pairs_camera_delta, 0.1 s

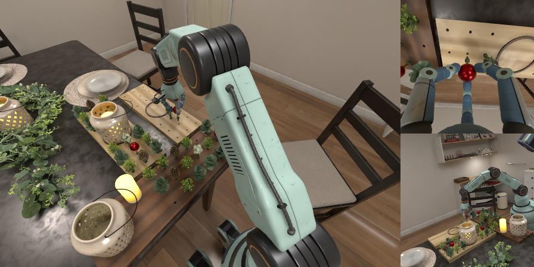R -106 -111 812, 5 60 80, -37 -73 58, 32, tips 0 -24 146, 20 12 146, -22 13 146. Base. Head -42 50. Camera 676, 0 -64 -76

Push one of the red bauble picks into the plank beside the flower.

position x=-1 y=+10 z=+9 rotation rx=+1.0 ry=+0.0 rz=+0.0 grip=-15 thumb thumb_x=+0 thumb_y=+11 thumb_z=-4 index index_x=-12 index_y=-7 index_z=-5 middle middle_x=+14 middle_y=-10 middle_z=-7 | base forward=+0 left=+0 turn_left=+0.0
